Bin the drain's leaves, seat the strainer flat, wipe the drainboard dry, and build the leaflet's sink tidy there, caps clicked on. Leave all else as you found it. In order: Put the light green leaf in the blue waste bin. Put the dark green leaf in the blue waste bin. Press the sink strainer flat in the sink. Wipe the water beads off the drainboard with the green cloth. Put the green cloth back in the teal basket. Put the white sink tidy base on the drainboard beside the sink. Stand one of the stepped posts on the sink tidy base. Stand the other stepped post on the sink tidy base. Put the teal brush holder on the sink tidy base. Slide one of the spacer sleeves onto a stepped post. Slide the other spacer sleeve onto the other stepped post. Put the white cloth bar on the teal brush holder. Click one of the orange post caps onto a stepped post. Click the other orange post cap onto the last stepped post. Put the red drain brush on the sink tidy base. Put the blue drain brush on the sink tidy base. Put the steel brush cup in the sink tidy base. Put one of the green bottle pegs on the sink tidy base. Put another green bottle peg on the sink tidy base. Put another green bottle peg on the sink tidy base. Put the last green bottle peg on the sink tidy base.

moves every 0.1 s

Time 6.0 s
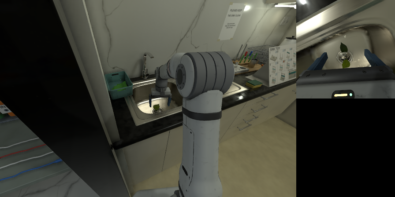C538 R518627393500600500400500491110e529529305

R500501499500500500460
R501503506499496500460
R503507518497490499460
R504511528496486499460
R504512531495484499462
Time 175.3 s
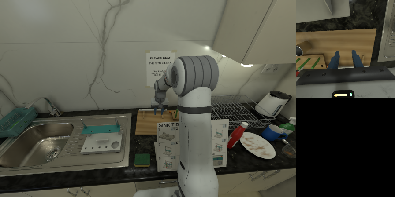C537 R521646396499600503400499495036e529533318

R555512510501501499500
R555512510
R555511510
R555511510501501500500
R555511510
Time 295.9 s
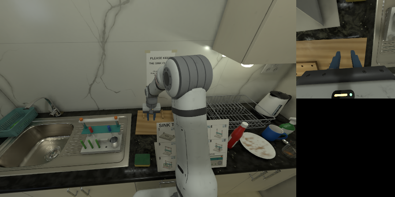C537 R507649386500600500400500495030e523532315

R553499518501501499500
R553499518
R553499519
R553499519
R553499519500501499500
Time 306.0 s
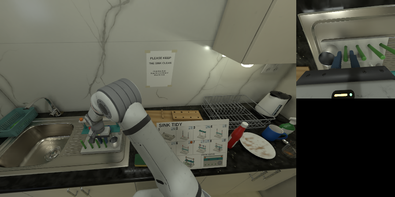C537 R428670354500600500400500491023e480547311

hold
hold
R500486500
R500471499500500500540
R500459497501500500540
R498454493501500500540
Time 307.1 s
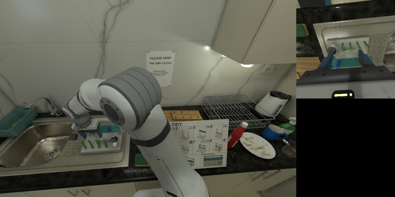C537 R423637342500599510400500492078e492532293

R493477482504500501532
R496487490
R499496497501500500500
hold
hold
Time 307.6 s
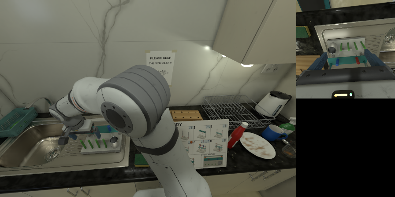C537 R421630337499599514400500492110e495530288

R500500500
hold
hold
hold
hold
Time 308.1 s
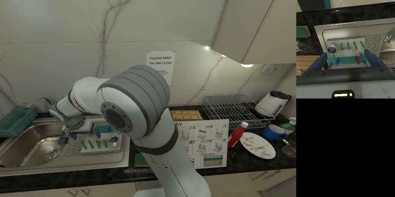C537 R421631337499599514400500492110e495530289

hold
hold
hold
hold
hold
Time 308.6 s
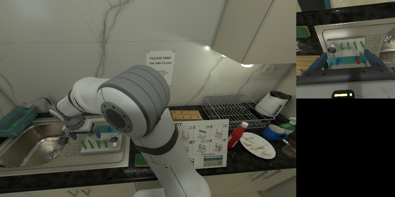C537 R421631337499599514400500492110e495530289

done
